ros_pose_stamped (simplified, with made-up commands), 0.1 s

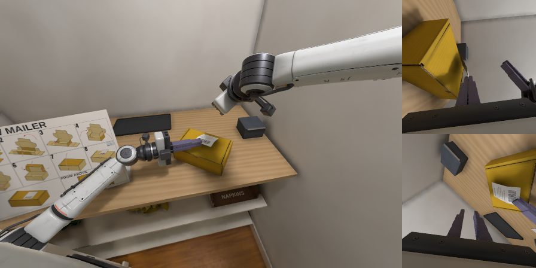R 619 52 1122, 71 29 -64, -65 60 -46, 28. L 531 123 983, 59 -80 -13, 17 -3 98, 0. Base. Head 14 41. Camera 152 20 1372, 73 18 -66, 24 -97 0
right_pose: {position: {x: 0.6187, y: 0.0522, z: 1.1222}, orientation: {x: -0.443, y: 0.789, z: -0.054, w: 0.421}}
right_gripper: {position: 0.0280}
left_pose: {position: {x: 0.5307, y: 0.1235, z: 0.9830}, orientation: {x: 0.699, y: 0.276, z: 0.167, w: 0.638}}
left_gripper: {position: 0.0002}
base: {forward: 0.0000, left: 0.0000, turn_left: 0.000}
head: {pan: 0.238, tilt: 0.719}

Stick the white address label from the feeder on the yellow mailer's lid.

right_pose: {position: {x: 0.6327, y: 0.0491, z: 1.1129}, orientation: {x: -0.368, y: 0.823, z: -0.057, w: 0.430}}
left_pose: {position: {x: 0.5306, y: 0.1233, z: 0.9755}, orientation: {x: 0.699, y: 0.276, z: 0.167, w: 0.638}}
left_gripper: {position: 0.0003}
base: {forward: 0.0001, left: 0.0000, turn_left: 0.000}
